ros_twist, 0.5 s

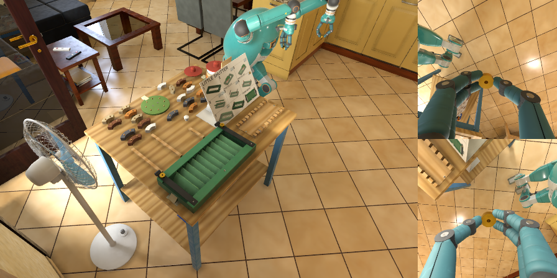R 427 -210 291, 1 0 -100, -88 47 -1, 17, tips 0 -17 145, 12 17 146, -12 17 146. L 426 220 228, -1 0 -100, 88 47 0, 17, tips 0 18 145, 12 -16 146, -12 -18 146. Base. Camera 1312 -1546 1122, -52 43 -74, 63 77 0

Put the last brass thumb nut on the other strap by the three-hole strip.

right_twist: {linear: {x: 0.000, y: 0.000, z: 0.000}, angular: {x: 0.00, y: 0.00, z: 0.00}}
right_gripper: {position: 0.002}
right_thumb: {thumb_x: 0.000, thumb_y: -0.002, thumb_z: 0.002}
right_index: {index_x: 0.000, index_y: 0.000, index_z: 0.000}
right_middle: {middle_x: 0.000, middle_y: 0.000, middle_z: 0.000}
left_twist: {linear: {x: 0.000, y: 0.000, z: 0.000}, angular: {x: 0.00, y: 0.00, z: 0.00}}
left_gripper: {position: 0.002}
left_thumb: {thumb_x: 0.000, thumb_y: 0.000, thumb_z: 0.000}
left_index: {index_x: 0.000, index_y: 0.000, index_z: 0.000}
left_middle: {middle_x: 0.000, middle_y: 0.000, middle_z: 0.000}
cmd_vel: {linear: {x: 0.314, y: 0.103}, angular: {z: -0.298}}
